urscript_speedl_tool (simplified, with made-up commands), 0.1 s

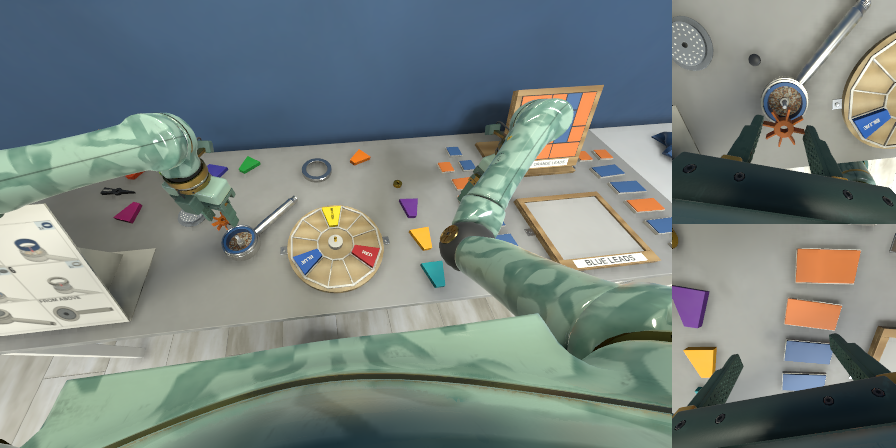R 395 473 401, 0 100 1, 91 -1 40, 110. L -263 431 285, 0 100 0, 97 0 -25, 51. Base. Camera 1394, 0 85 53, 100 0 0

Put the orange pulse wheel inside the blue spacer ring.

right: speedl(in_tool([0.000, 0.000, 0.000, 0.00, 0.00, 0.00]), a=5)
right: rq_move(0)
left: speedl(in_tool([0.002, 0.000, 0.142, 0.00, 0.00, 0.00]), a=5)
left: rq_move(143)
set_base([0.000, 0.000, 0.00])
